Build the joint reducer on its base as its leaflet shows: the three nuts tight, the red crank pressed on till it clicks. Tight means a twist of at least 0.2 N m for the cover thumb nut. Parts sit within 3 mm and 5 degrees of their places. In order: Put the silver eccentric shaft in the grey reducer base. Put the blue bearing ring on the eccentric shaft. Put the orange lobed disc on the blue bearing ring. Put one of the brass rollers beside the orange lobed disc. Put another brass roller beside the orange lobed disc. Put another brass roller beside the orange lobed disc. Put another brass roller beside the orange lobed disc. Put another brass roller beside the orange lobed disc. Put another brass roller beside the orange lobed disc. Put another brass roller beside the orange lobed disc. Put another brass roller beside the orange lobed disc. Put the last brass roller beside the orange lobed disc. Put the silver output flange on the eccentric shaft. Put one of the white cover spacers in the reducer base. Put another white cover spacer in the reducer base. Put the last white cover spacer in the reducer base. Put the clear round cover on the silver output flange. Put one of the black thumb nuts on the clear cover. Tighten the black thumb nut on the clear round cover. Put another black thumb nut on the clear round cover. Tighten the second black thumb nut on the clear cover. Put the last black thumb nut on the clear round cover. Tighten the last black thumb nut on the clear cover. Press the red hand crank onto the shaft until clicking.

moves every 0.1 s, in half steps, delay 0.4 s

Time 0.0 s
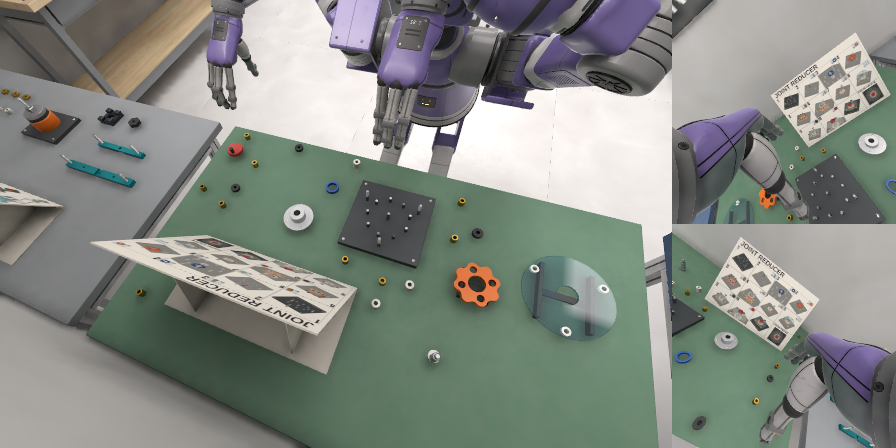C561 R437612403500600500465500406096t515488623i521606624m504606625r487607622e466573497 L517587348500600500535500594096t515512623i521394624m504394625r487393622e592565346

hold
R500502500 L500502500
Re499494502 Le501496498
Re499486502 Le503492497
Re497480503 Le504486495
R500502500e496476502 Le505484494
Re495472503 Le507482495
Re495468503 Le507478495
Re493464502 Le507478495
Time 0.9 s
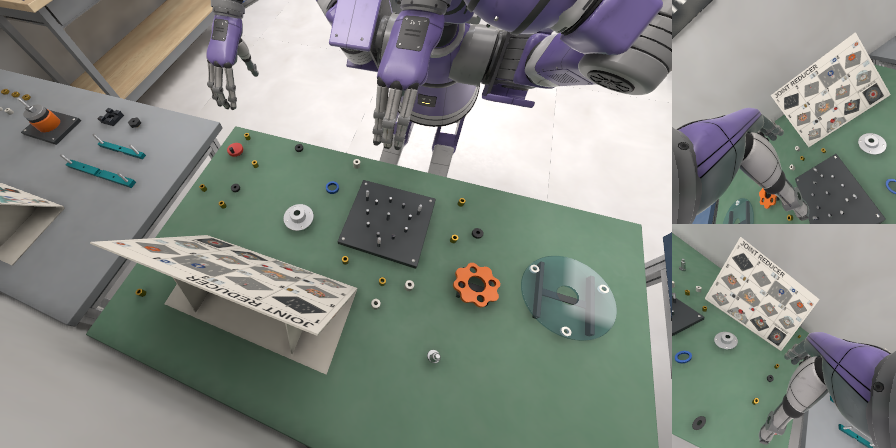C561 R437612403500600500465500406096t515488623i521606624m504606625r487607622e466572497 L517588348500600500535500594096t515512623i521394624m504394625r487393622e592564345

Re493462502 L500502500e507476495
Re492464501 Le505476497
Re493466499 Le505478497
R500500500e493470499 L500500500e504480498
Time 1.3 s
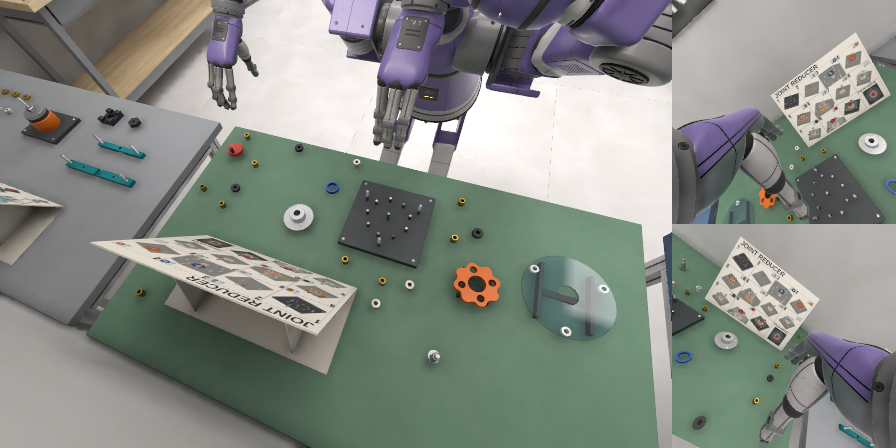C561 R437612403500600500465500406096t515488623i521606624m504606625r487607622e465566498 L517588348500600500535500594096t515512623i521394624m504394625r487393622e594560345

R500498500e494474500 L500498500e503482500
Re496480499 Le503486500
R500498500 L500498500
hold
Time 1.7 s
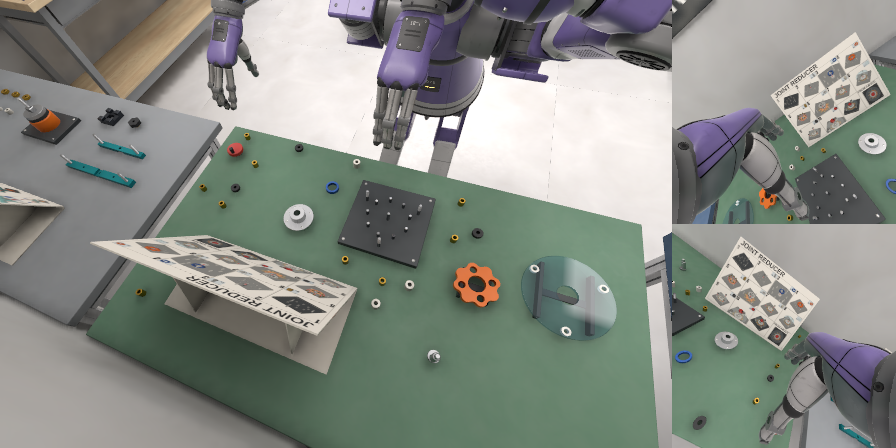C561 R437612403500600500465500406096t515488623i521606624m504606625r487607622e463558498 L517588348500600500535500594096t515512623i521394624m504394625r487393622e595555344

hold
hold
hold
hold
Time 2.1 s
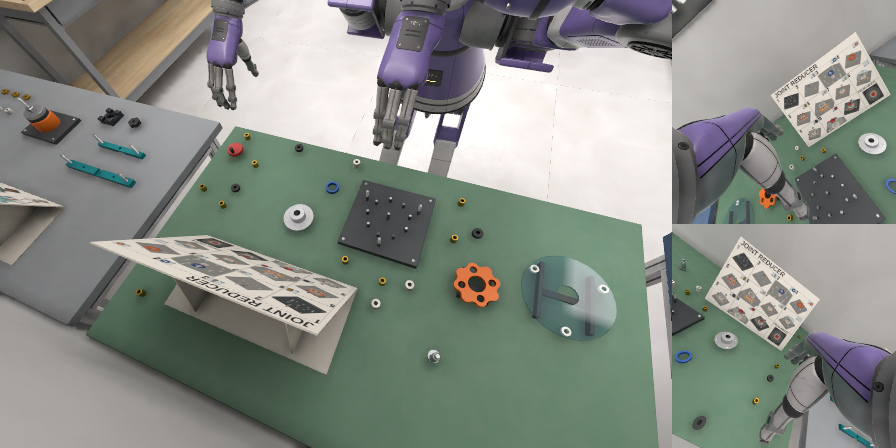C561 R437612403500600500465500406096t515488623i521606624m504606625r487607622e462554498 L517588348500600500535500594096t515512623i521394624m504394625r487393622e595552344

R500500500
Li501500500r500511501
Li502500500m501500500r500542494
Li502500500m502500500r502564467
Lr503552448
Lr502524455
Li501500500r501503476
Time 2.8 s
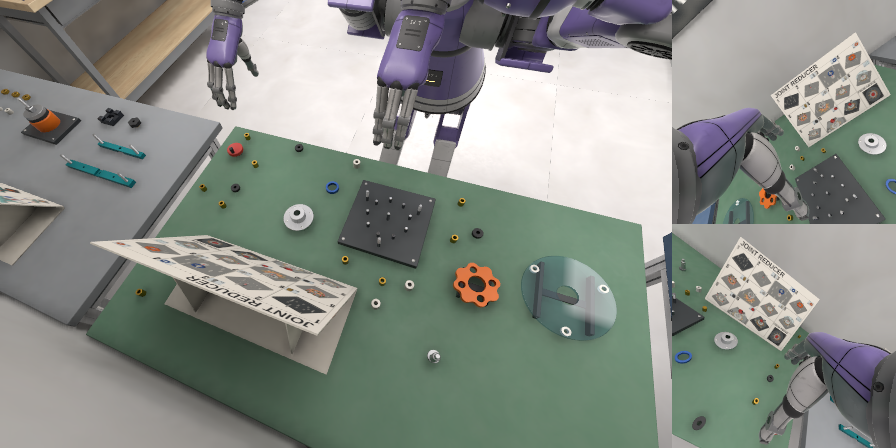C561 R437612403500600500465500406096t515488623i521606624m504606625r487607622e462554498 L517587348500600500535500594096t515512623i521394624m504394625r488395622e595552344

Lr500500492
Lr500500496
Lr500500498
Ri501500500r500489501
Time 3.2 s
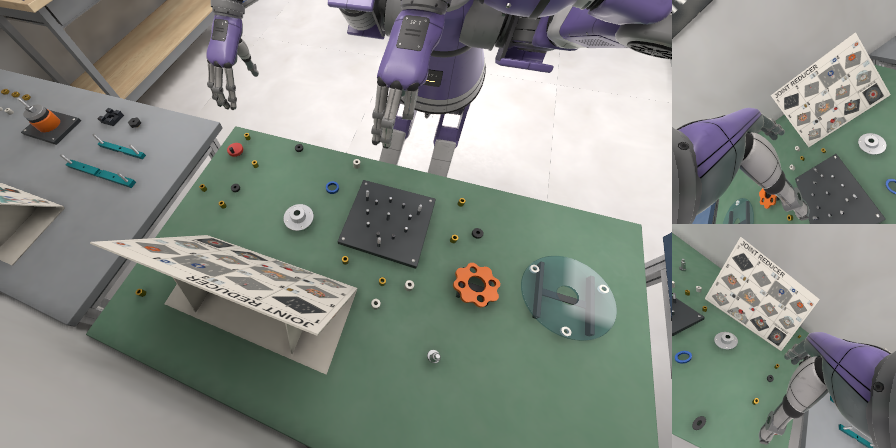C561 R437612403500600500465500406096t515488623i521606624m504606625r487607622e462554498 L517587348500600500535500594096t515512623i523394624m506394625r490461575e595552344

Ri502500500m501500500r500458494
Rm502500500r502436467
Ri502500500m502500500r503449447
Rr502477457
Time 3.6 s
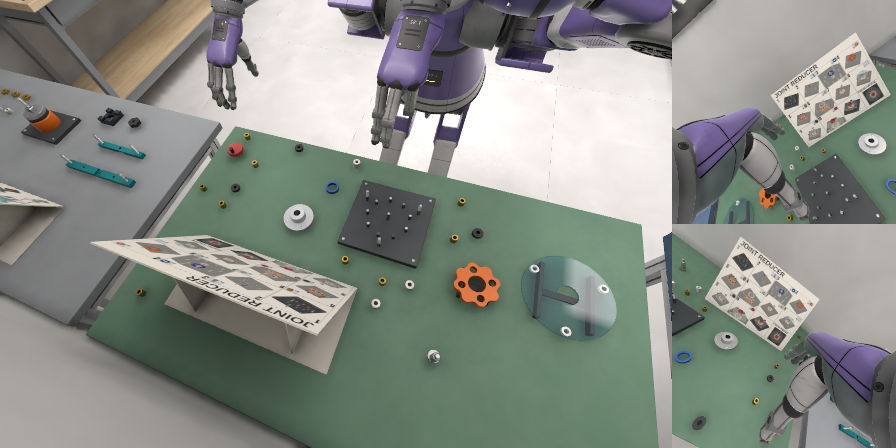C561 R437612403500600500465500406096t515488623i521606624m504606625r487606622e462554498 L517587348500600500535500594096t515512623i524395624m506394625r490460566e595552344

Rr501496479
Rr500499493
Ri500498501r500500495 Li500502501
R504506495500496500500t500506501i500491501m500494500r500501496 L504508490500504500500t500494501i500509501m500506500
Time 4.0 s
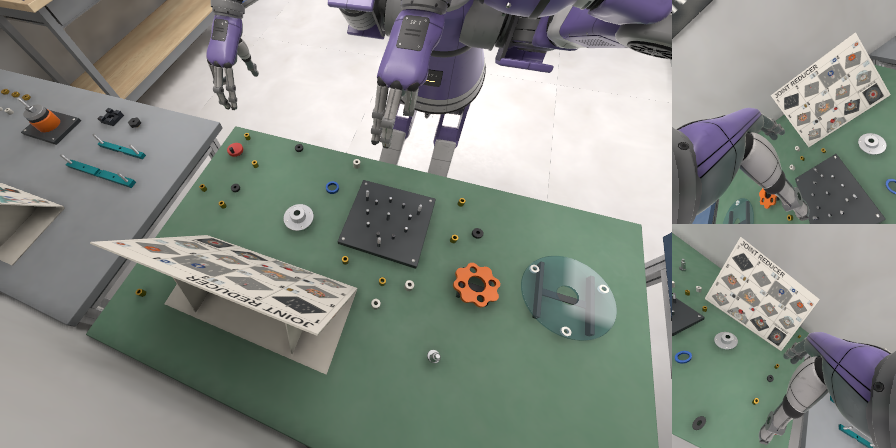C561 R437612403500600500465500406096t515488623i523605624m506606625r490540581e462554498 L517587348500600500535500594096t515512623i524395624m506394625r490460566e595552344

R512516486500490500500t500511501i500486501m500488500 L509520474500508500500t500489501i500515501m500512500
R521526476500482500500t500511501i500488500m500488500 L517536456500512500500t500489501m500512500
R526534470500476500500t500513500i500490499m500488500 L521546442500518500500t500487500i500510499m500512500
R531542464500470500500t500513500i500489500m500488500 L526554430500522500500t500487500i500511500m500512500
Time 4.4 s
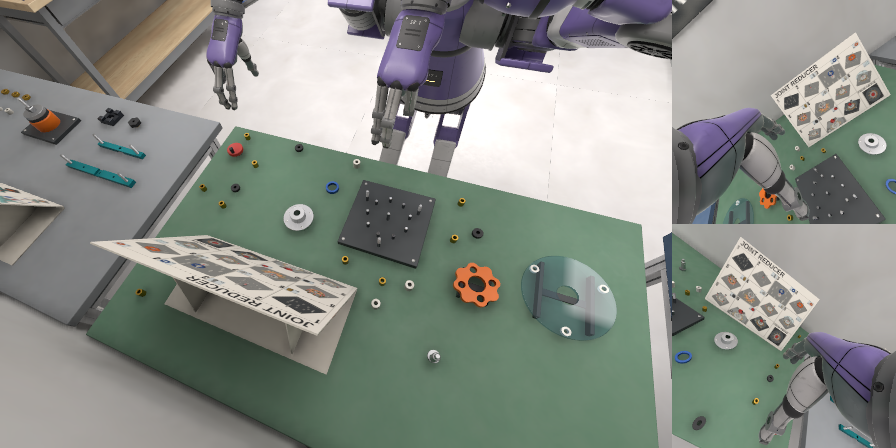C561 R437612403500600500465500406096t515488623i524604625m506606625r490540567e462554498 L517587348500600500536500593096t515512623i524395625m506394625r490460566e595552344

R537548460500466500500t500513500i500489500m500488500 L530562423500524500500t500487500i500512500m500512500
R538550462500464500500t500506500i500494500m500490500 L530564420500524500500t500487500i500513500m500512500e564560490
R540552463500464500500t500504500i500497500m500495500 L529566417500524500500t500489500i500512500m500512500e562556496
R541552464500464500500t500503500i500499500m500497500 L531566416500524500500t500490500i500505500m500512500e554556499
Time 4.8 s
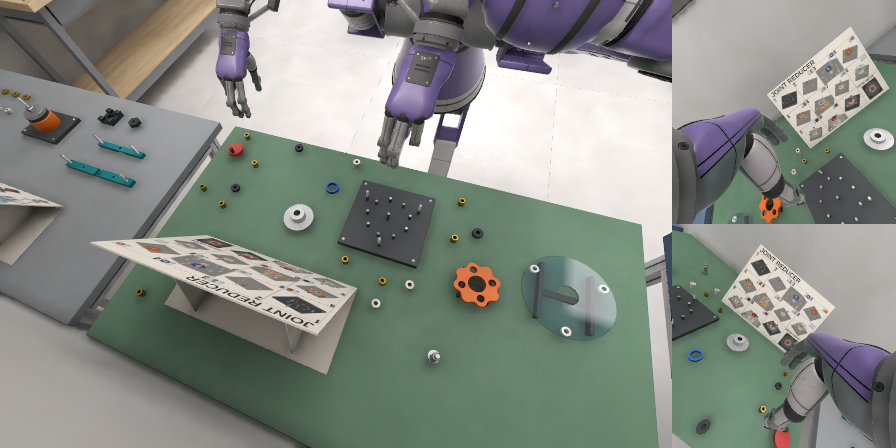C561 R441617399500600500476500403076t515501624i524590625m506593625r490540566e457557495 L520594339500600500544500590076t515499624i524411625m506407625r490460566e602559340

R544552467500464500500t500510499i500494499m500496499r500500499 L531566416499526502500t500492500i500505500m500505500e547554501
R546550471500466500500t500501500i500499500m500499500r500500499 L532566417499526502500t500498500m500505500e539550504
R548550475500464500500t500507499i500497500m500496499 L532564417499524502500t500497500e533546505
R550552479500464500500t500497500i500503500m500501500r500500501 L529566417500524500500t500496499i499503499m500504499e517542502
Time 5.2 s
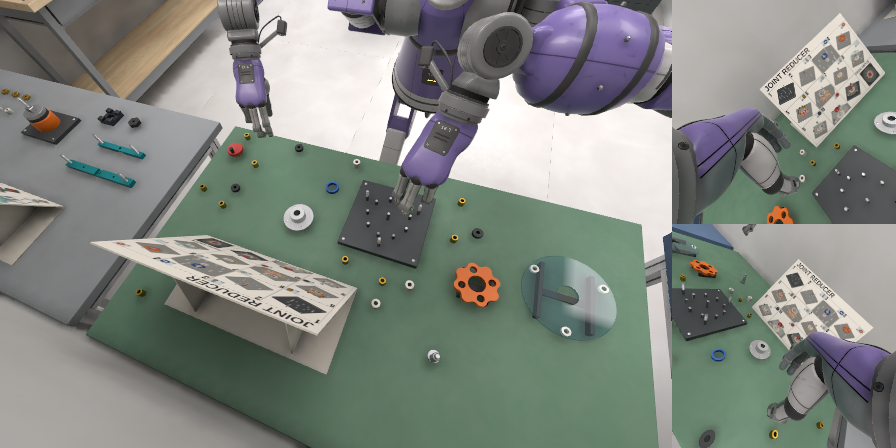C561 R450629390500600500505500400053t515512624i524580625m506580625r490540566e447563487 L527609320501600500561500579041t515482624i524428625m506424625r490460566e615572338

R550552482498466499500i500502500r500500501 L528566419500526500500t501485497i499507499m500508498r500500497e510540501
R551550486498464499500 L532566417500526500500t500497500i500501500m500502500r500499500
R555550489500464500500 L532564417499526502500t500503501i500498501m500498501r500500501
R555550492500466500500 L528564419499524502500
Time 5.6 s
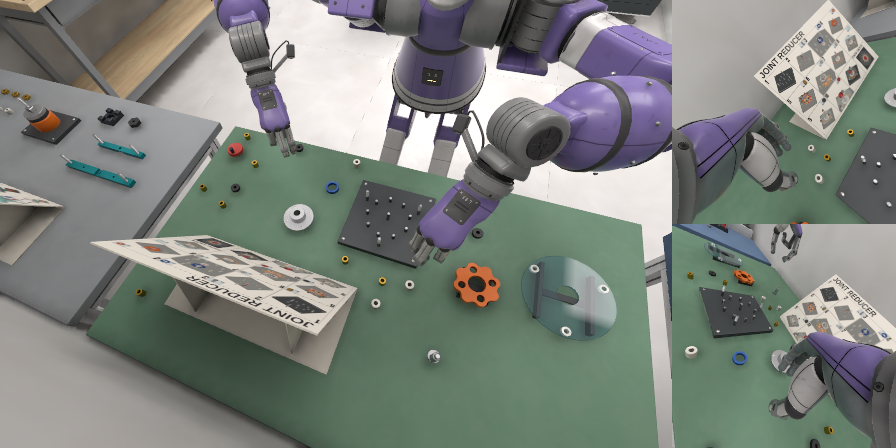C561 R460640384500600500531501405043t515518624i524576625m506577625r490540565e438574478 L534623302500600500575500567031t515477624i524431625m506431625r490460566e624583338

R552548495500468500500 L528562421497524500500i500498500
R549544498500468500500 L526558427497522500500
R544538498500472500500 L524550436498520499500
R534530498500478500500 L519540448498516499500
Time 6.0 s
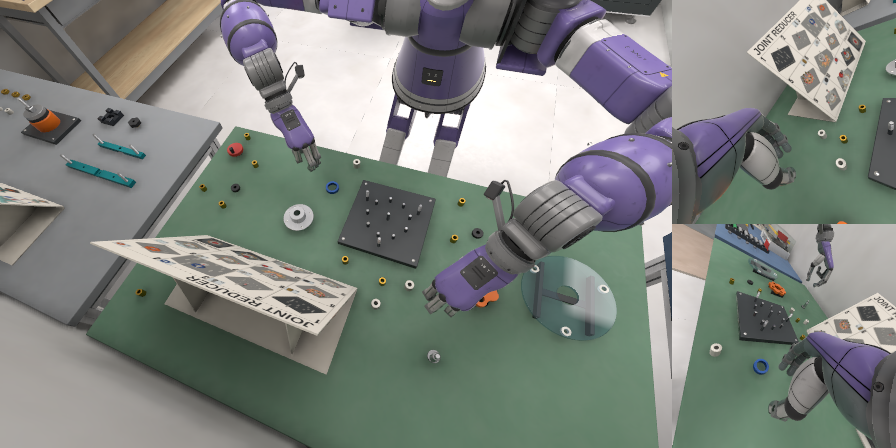C561 R471651381500600500555500416048t515515624i524579625m506578625r490540566e432587470 L540637285500600501586500551025t515473624i523433625m506433625r490460566e623591338

R525522498500484500500 L514530462498512499500
R518514500500490500500 L510518477
R507506501 L504508490499502502500
hold
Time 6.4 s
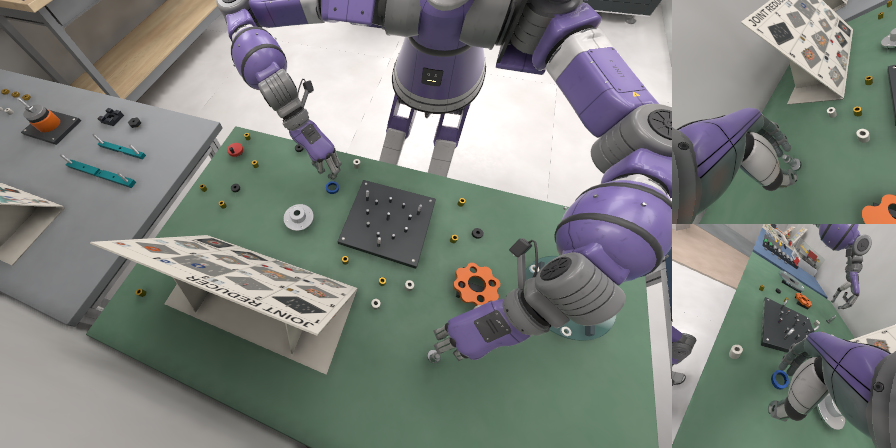C561 R481660380500600500572500430048t515515624i524579625m506578625r490540566e431600462 L545649270500600501593500537029t515475624i523432625m506432625r490460566e614599335

hold
hold
B505501500
B515502501
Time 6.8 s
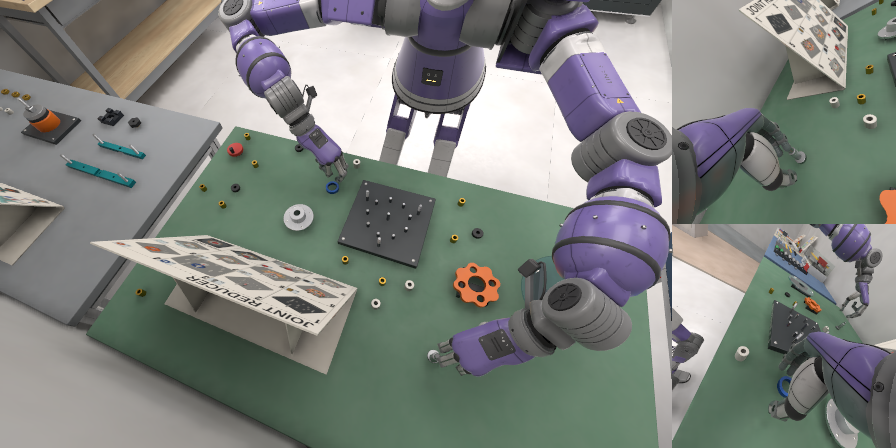C561 R484663380500600500576500435048t515515624i524579625m506578625r490540566e431605459 L547652266499600500594501533029t515475624i523432625m506432625r490460566e608602334

B525504501
L500504494501500498500 B526504501
B515502501
hold
hold
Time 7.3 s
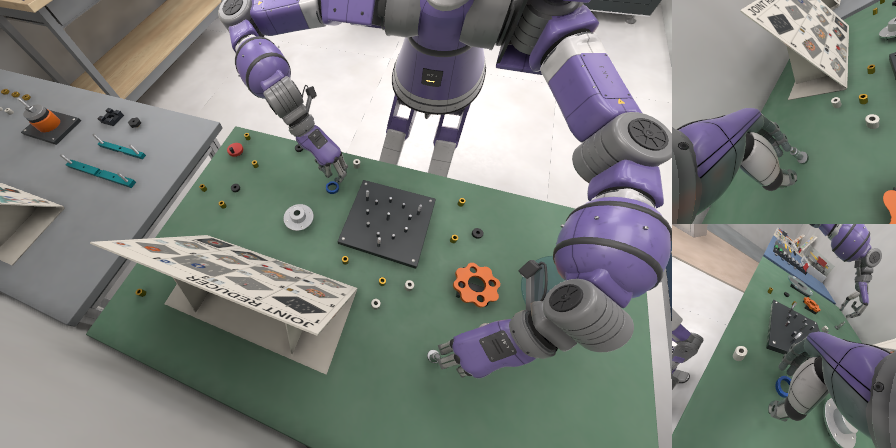C561 R484662379500600499576500435048t515515624i524579625m506578625r490540566e430604457 L547652264499600500594501533029t515475624i523432625m506432625r490460566e607602332

hold
hold
hold
hold
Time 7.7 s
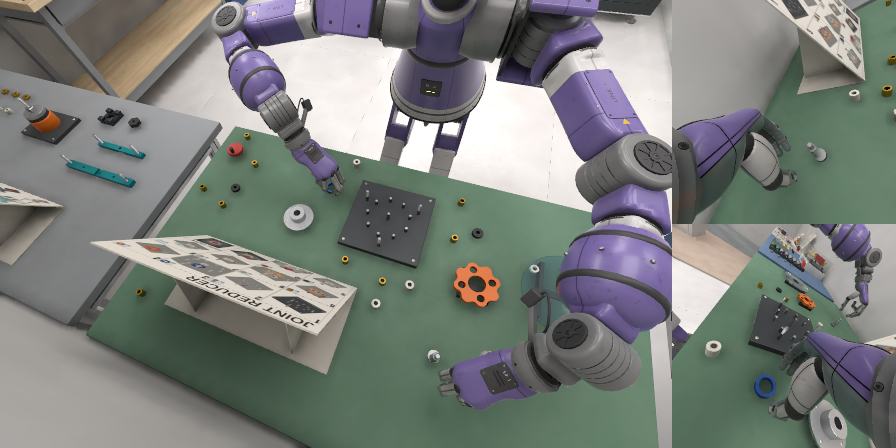C561 R482663370500600500576500435048t515515624i524579625m506578625r490540566e429605449 L546653256500600501594500534029t515475624i523432625m506432625r490460566e606601325

hold
L485504511
L470510522
L464516530
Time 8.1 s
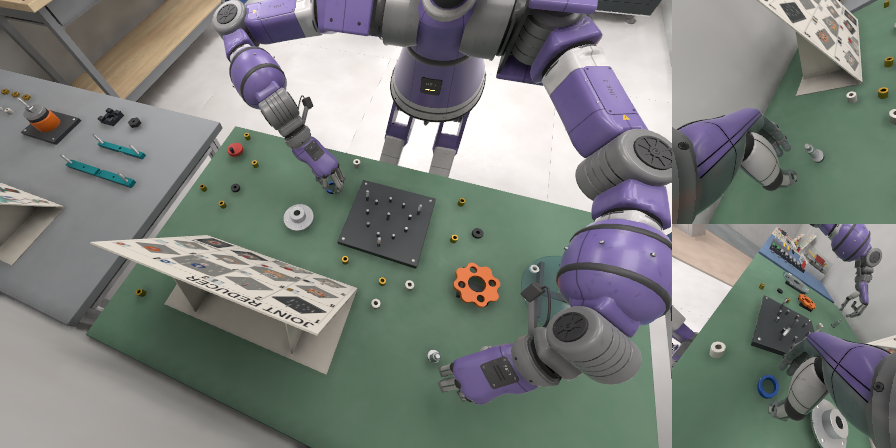C561 R482663371500600500576500435048t515515624i524579625m506578625r490540566e429604450 L546653256500600500594500534029t515475624i523432625m506432625r490460566e606601326

L468520528
L479534519
L492546506t500496500i500502500m500503500
L498546499t500494500i500504500m500505500
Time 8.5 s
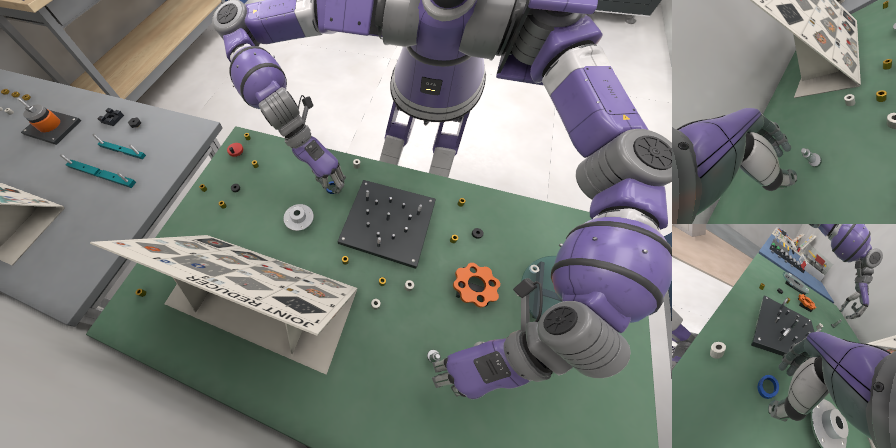C561 R482663371500600500576500435048t515515624i524579625m506578625r490540566e429604450 L543653259500600500594500534029t515475624i523432625m506432625r490460566e607602326

L500538500m500505500
L500522500t500495500i500504500m500505500
Lt500496500i500504500m500505500
Lt500496500i500504500m500505500
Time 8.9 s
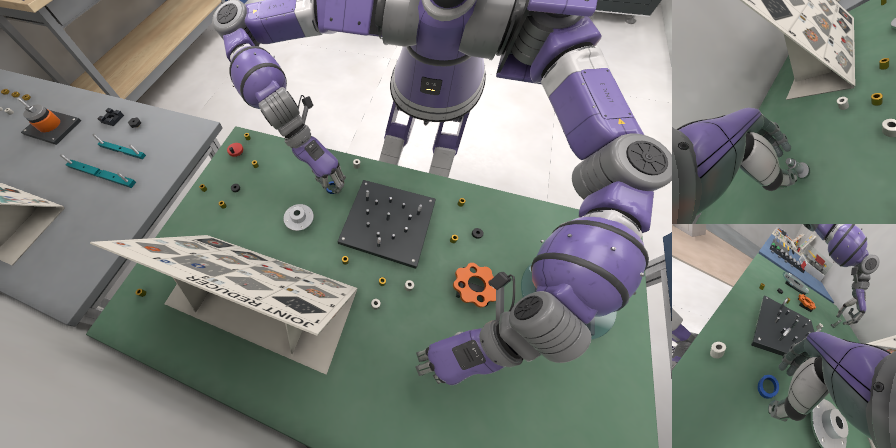C561 R482663371500600500576500435048t515515624i524579625m506578625r490540566e429604450 L538660263500600500594500534028t515475624i523432625m506432625r490460566e607606326

Lt500495500i500504500m500505500
L500500500t500495500i500504500m500505500
Lt499500500i501500500m500506500
Lt500497499i500501500m500501499
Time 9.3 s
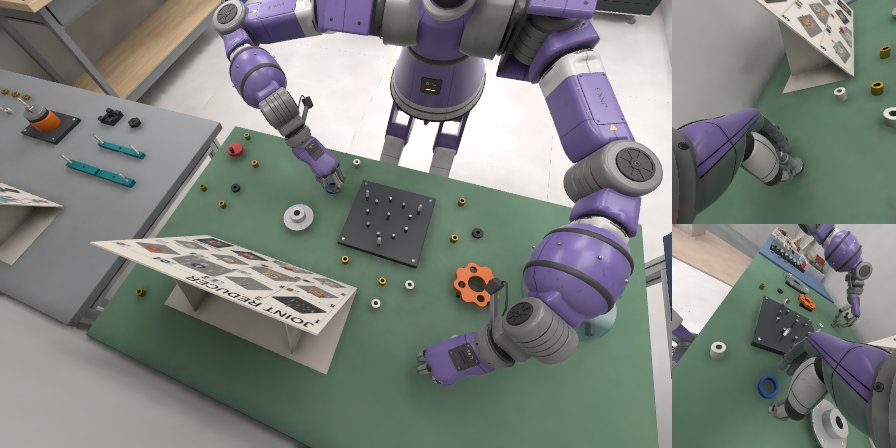C561 R482663371500600500576500435048t515515624i524579625m506578625r490540566e429604450 L538665263500600500594500534015t515468625i523437625m506439626r490460566e605608327

Lt500493497i499503499m500502498r500500498
Lm500500499r500500497
Lt500494498i499504499m500502499
Lr500500497
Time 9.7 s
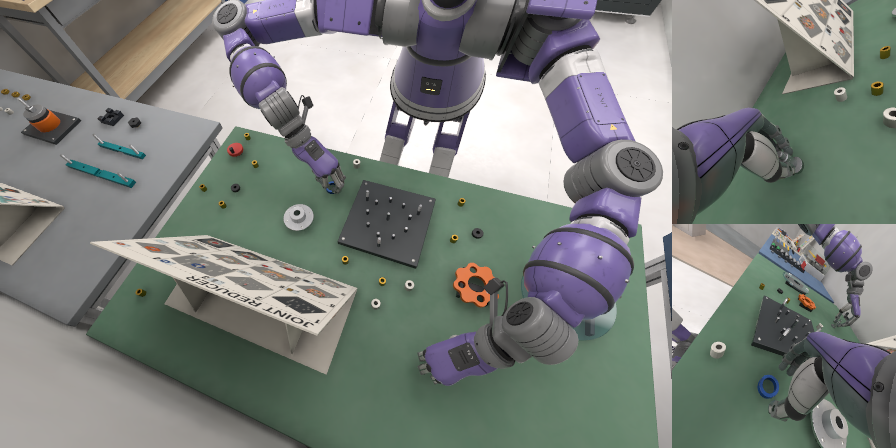C561 R482663371500600500576500435048t515515624i524579625m506578625r490540566e429604450 L538665263500600500594500534009t515466625i524439626m506444626r490460566e605608327

Lr500500497
L499496502t501494499
L498482506500498500500r500499498
L498464514500492500500
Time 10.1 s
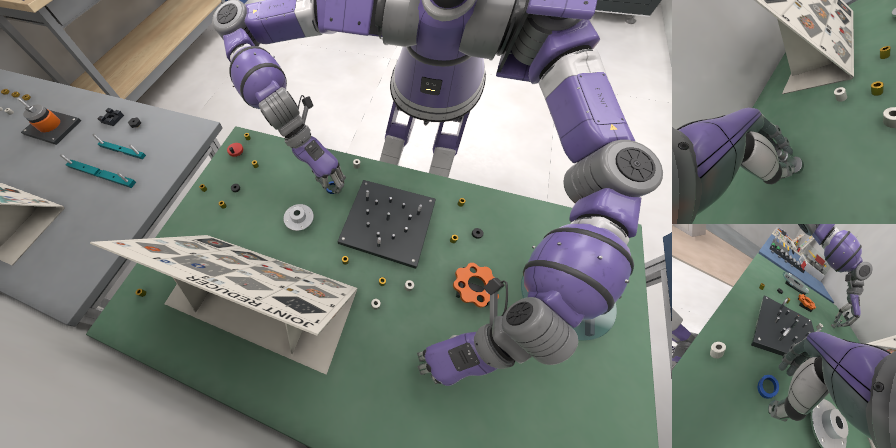C561 R482663371500600500576500435048t515515624i524579625m506578625r490540566e429604450 L538665263500600500594500534008t515464624i524439626m506444625r490460564e605608327

L493456539500476500500i499505498r500499498e553464503
L488462566500460500500
L484472586500452500500t501493498m500503499r500499498
L481480592503448500500t501492498e541494511
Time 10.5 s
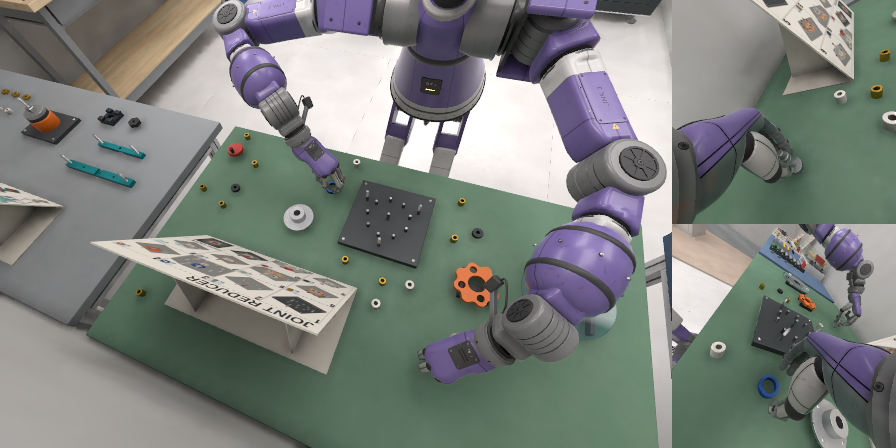C561 R482663371500600500576500435048t515515624i524579625m506578625r490540566e429604450 L538664263500600500594500534008t515464624i524439626m506444625r490460561e606608327

L477482597502444501500
L477484599502440501500
L476484601502440501500
L476484601500440500500
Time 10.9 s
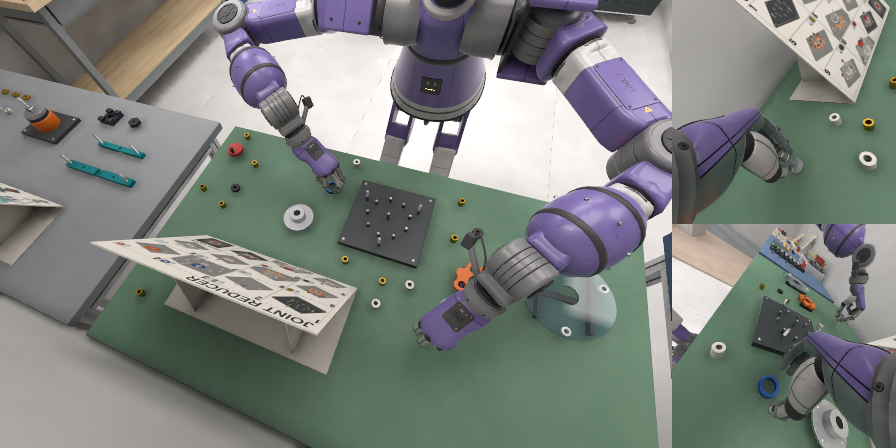C561 R482663371500600500576500435048t515515624i524579625m506578625r490540566e429604450 L535656278501600499580500560007t515464625i524440625m506444625r490458558e618600328

L477486599501440498500e438504483
L479486598501440498500e419494480
L477486599501440498500e404496483
L476484604501440498500e389486488
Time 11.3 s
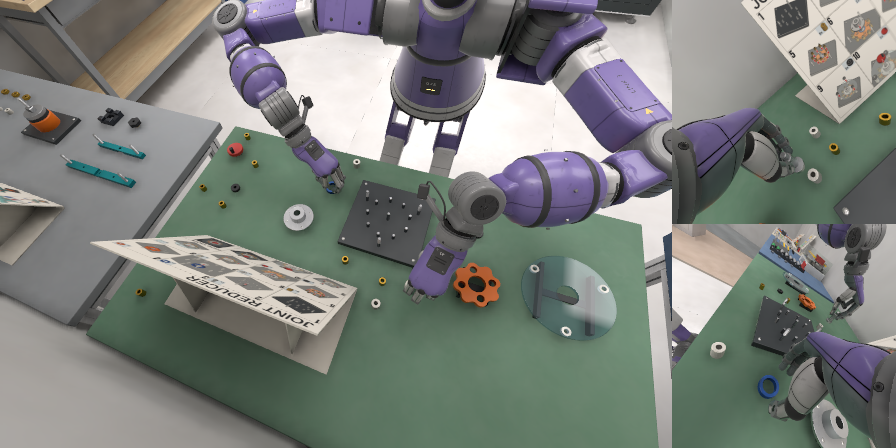C561 R482663371500600500576500435048t515515624i524579625m506578625r490540566e429604450 L531652299500600500548500588007t515464625i524439625m506445625r490458558e620602329

L477488599503442497500e383470494
L478492595503444497500e382454501
L482500585503450497500i499507498m501500500r500499499e394448509
L485506572503458497500e405452518
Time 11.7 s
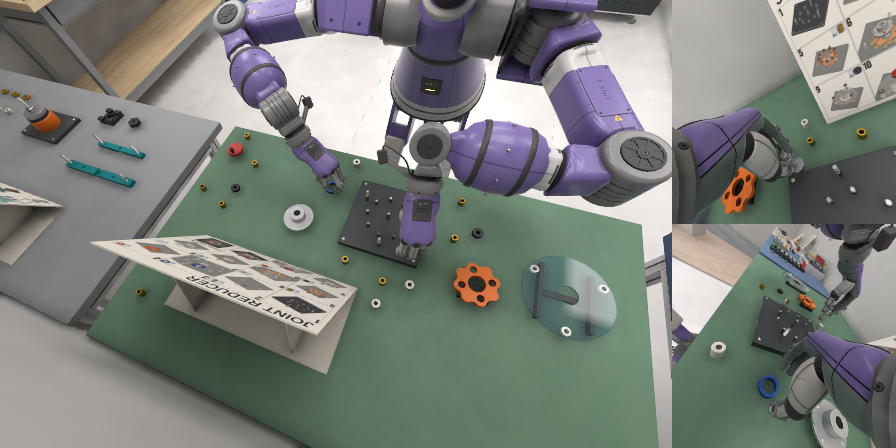C561 R482663371500600500576500435048t515515624i524579625m506578625r490540566e429605450 L527649317499600499511501599007t515464625i524439625m506445625r490458558e604602325

L490518552503470497500e433466516
L494526532503482497500e458478512
L498520511501492498500e477488509
L500508503
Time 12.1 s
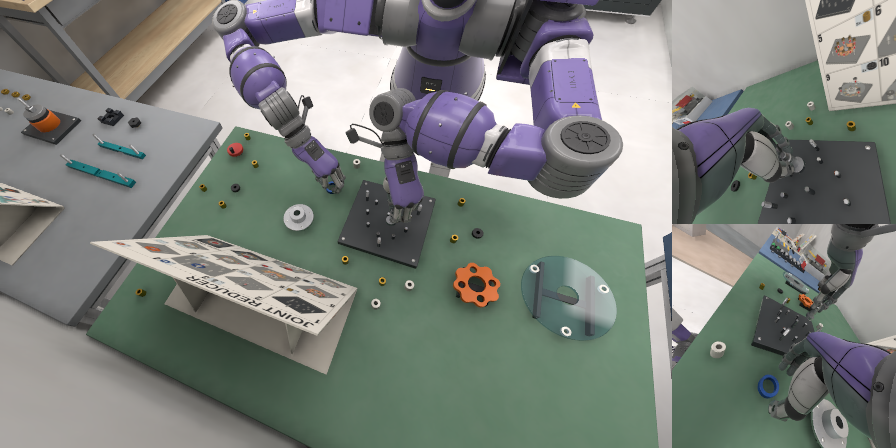C561 R482663371500600500576500435048t515515624i524579625m506578625r490540566e429605450 L522648338499600499468500595007t515464625i524439625m506445625r490457557e581594325

hold
hold
L499506504e492496503
L499512504e492494503
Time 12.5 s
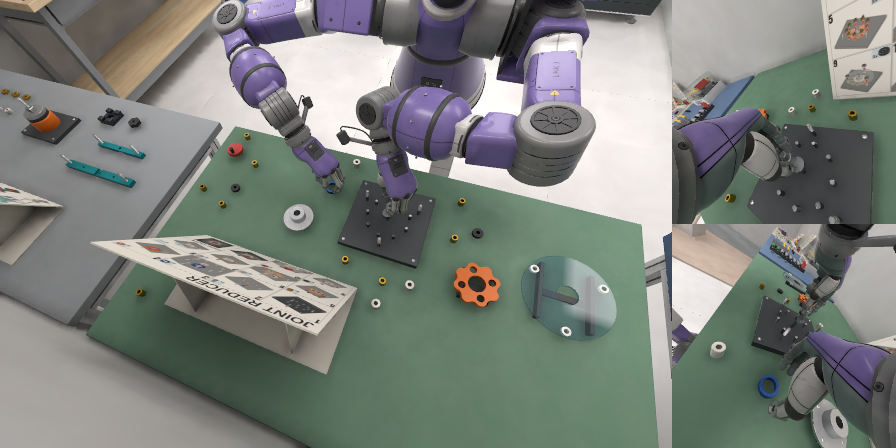C561 R482663371500600500576500435048t515515624i524579625m506578625r490540566e429604450 L521652344500600500457500590007t515464625i524439625m507445625r490457557e571588328

L500520503t503493498i499506499m499501500e492494503
L500522500e492496503
L500524500e492502503
L500520500i498507497
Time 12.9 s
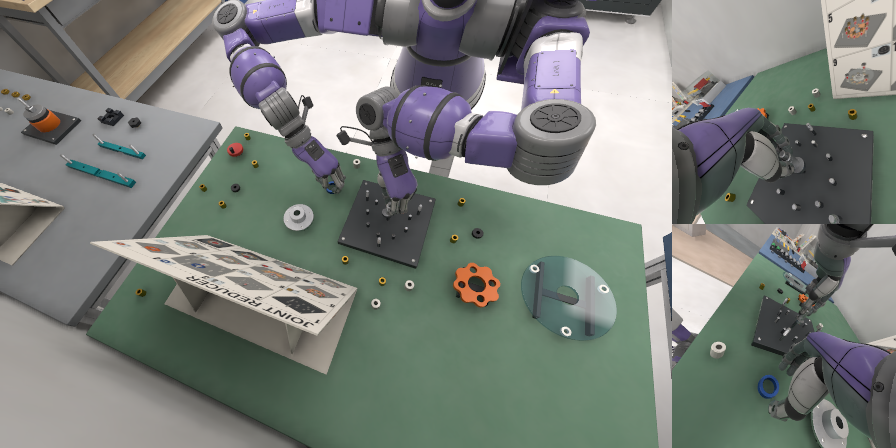C561 R482663371500600500576500435048t515515624i524579625m506578625r490540566e429604450 L521653345500600500457500590007t515464625i524439625m507445625r490457557e571588328

L500520500
L500520500
L500514500
hold
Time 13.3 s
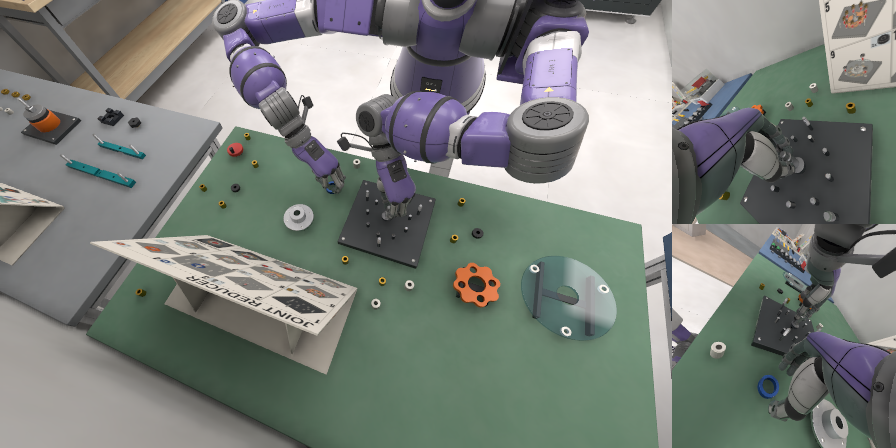C561 R482663371500600500576500435048t515515624i524579625m506578625r490540566e429604450 L521657345500600500457500590007t516464625i524439626m506445625r490457557e569587329

Lt501492498i499505499
hold
Lt501494498i500504499m501500500
L500504500500498500500t500498499i500502499m501500500
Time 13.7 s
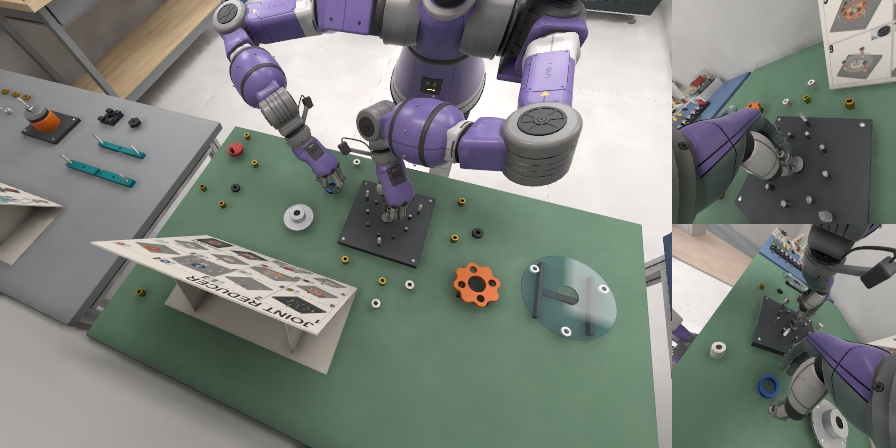C561 R482663371500600500576500435048t515515624i524579625m506578625r490540566e429604450 L521661345500600500457500590007t516464625i523439625m506445625r490457557e569589329

R500502500 Lt500501500i500500499m500499500
R509516502 Lt500501500i499499500
R515532505 Lt500502500i499498500m499498500
R513540503 L500498500t500502500i500497500m500497500
R506540502 L500492500t500506500i500494500m500492500r500501501
R500526500 L500478500t500508500i500493500m500489500r500502504
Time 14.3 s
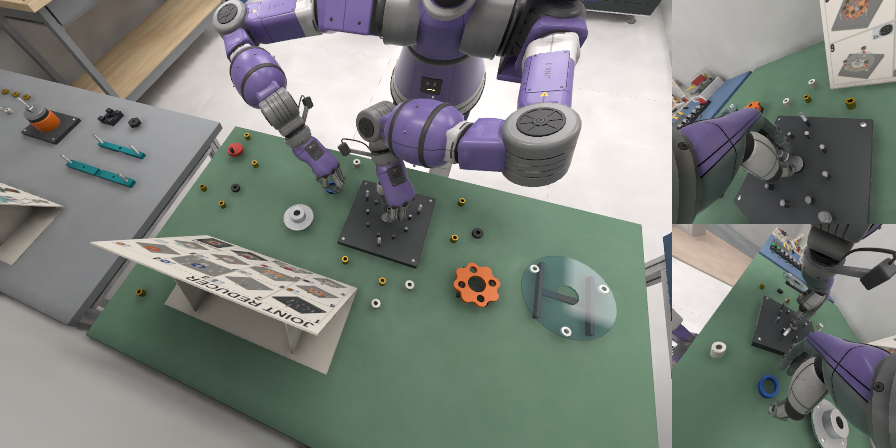C561 R482663371500600500576500435048t515515624i524579625m506578625r490540566e429604450 L521661345500600500456500590009t516465625i524438625m506445625r490457557e568590329

L504466495t500502500i500499500m500495500r500501505e506464500
Rt500501501 L522466477500508500500t500505500i500496500m500494500r500501506e533452492
Rm501501501 L543474460500518500500t500509500i500491500m500491500r500501505
L563486443500526500500t499515500i500485500m500485500
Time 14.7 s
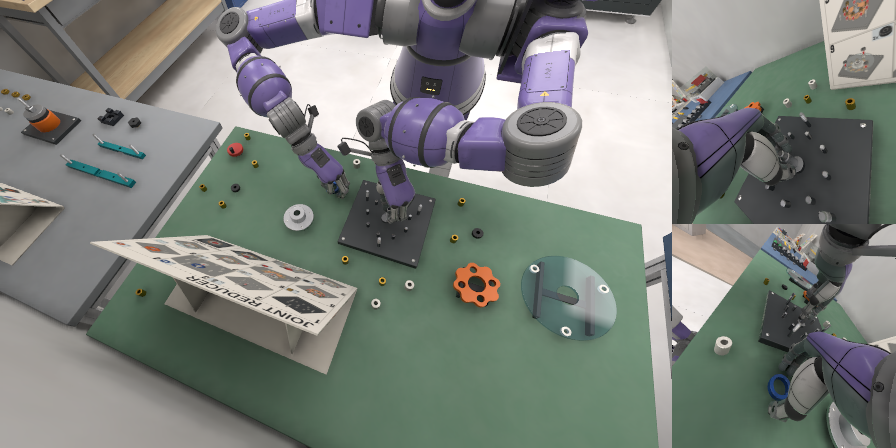C561 R485670372500600500576500435049t515514624i524578625m506578625r490540566e429608449 L521661345500600500457500590015t516468625i523435625m506441625r490457557e569590329

Rt499500501 L572496435501528498500t499517500i500483500m500483500
Ri499501501 L577504429501530498500t500517500i500483500m500483500r500500501
L576510431500532500500i500490500e631486505
Rm500502501 L579512431500532500500i500497500e632486519
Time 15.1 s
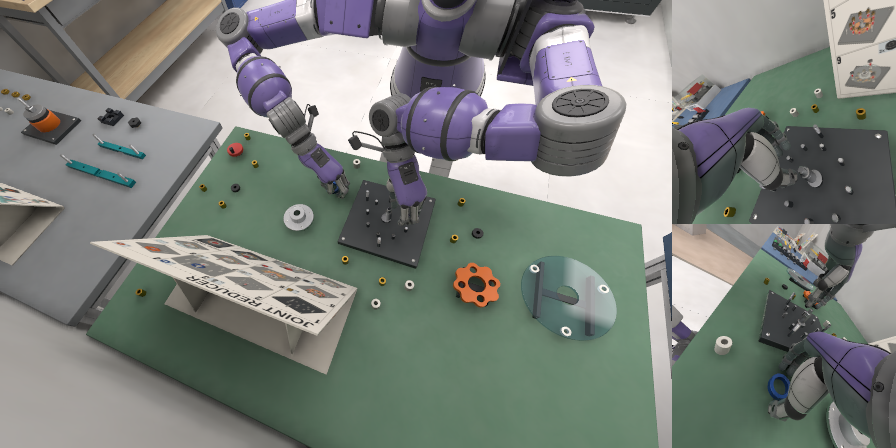C561 R485670372500600500576500435049t516515624i524579625m506578625r490540566e429609449 L527654339499600500465500594035t516477625i523426625m506429625r490460565e576582327

L577510432500532500500
Rt499500500 L576510431499530502500
L572510435499528502500
L561508445498524499500e600526544
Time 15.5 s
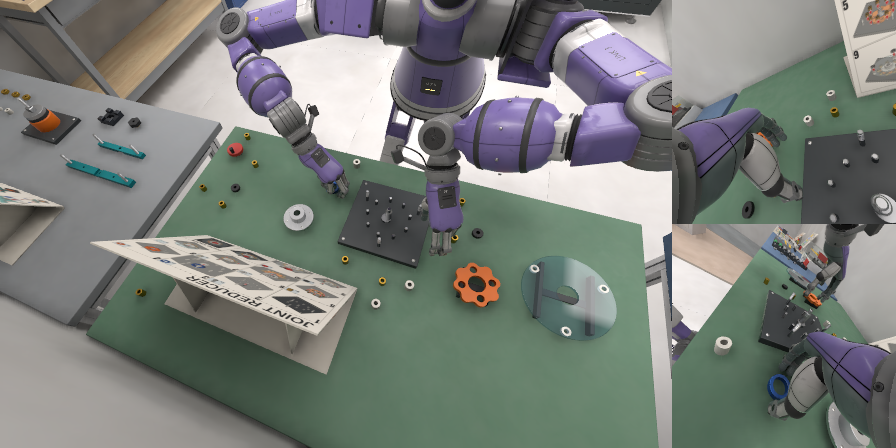C561 R485670372500600500576500435049t515515625i523578626m507578625r490540566e429609449 L544655325500600501487499599072t515496625i523408625m506410625r490460566e603579325

Ri500502500 L553506451498522499500
Ri501502500 L543506460500518500500
L531504471500512500500e540520530
Rt499500499 L516502485500506500500e521518516
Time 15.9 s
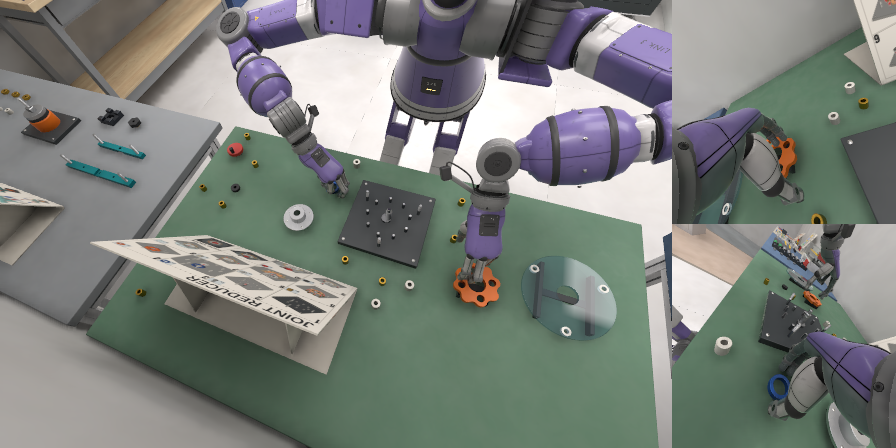C561 R485670372500600500576500435049t515515625i523578626m507578625r490540566e429608449 L560657311500600500508500600073t515497625i523409625m506409625r490460566e630579333

hold
hold
Rm499503501 L497502500
Rt499503500i500498500m499498500
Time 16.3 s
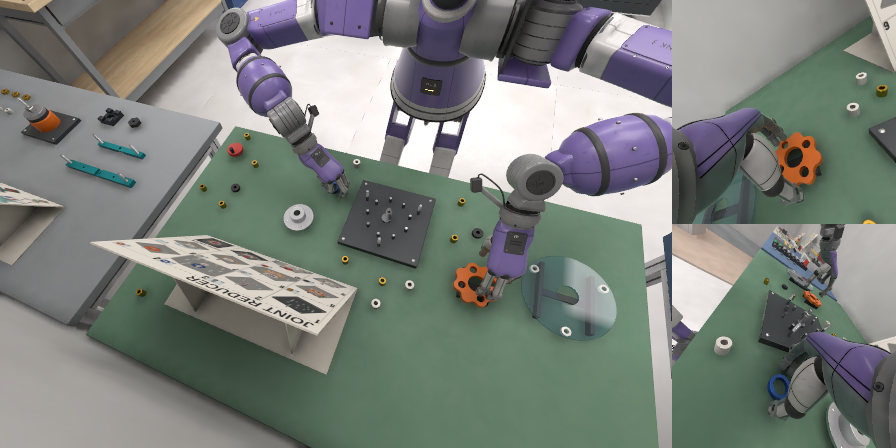C561 R485670372500600500576500435049t515515625i524578626m507579625r490540566e429609449 L568658304500600500520500598073t515497625i523409625m506409625r490460566e643584341

R497508500t500505501i500495500m500495500
R497504500
R499502502m500495500
Rt499505500i500495500m500495500
Rt500505500i500495500m500495500
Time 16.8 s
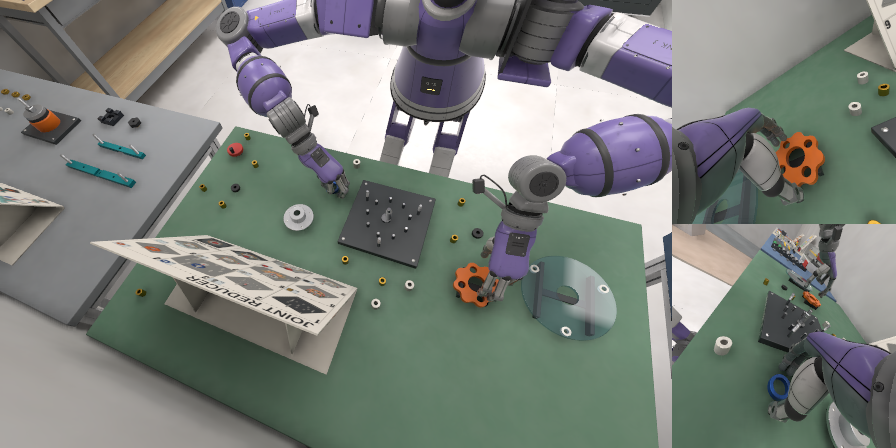C561 R485670372501600499576499435049t515514624i524578625m506578625r490540566e429608449 L568658304500600500520500598073t515497625i523409625m506409625r490460566e644585342

Rt500505500i500495500m500495500
Rt500506500i500494500m500495500
Rt500507500i500494500m500495500
Rt500507499i500494500m500495500
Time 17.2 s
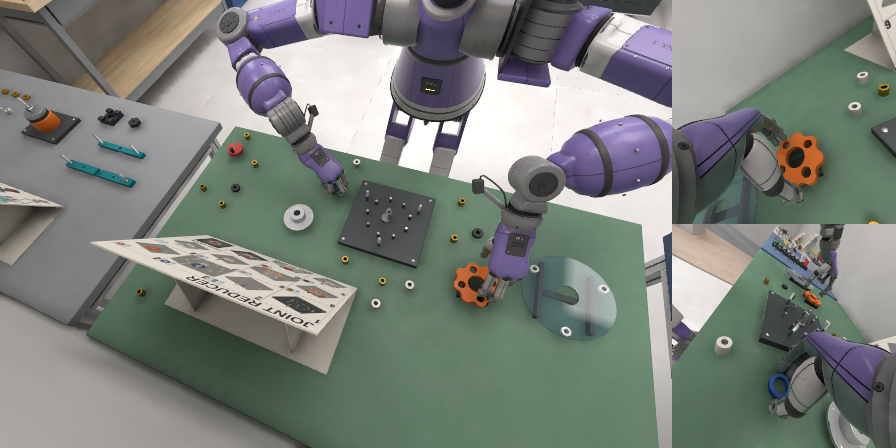C561 R485670372500600500576500435041t515516625i524573625m506572625r490540566e429608449 L568658303500600500520500598073t515497625i523409625m506409625r490460566e644585342

Rt500504499i500499500m500499500
Rt501509498i499497499m500498499r500500499
Rt501514497i499496498m500496498r500500497
Rt501516497i499494498m500494498
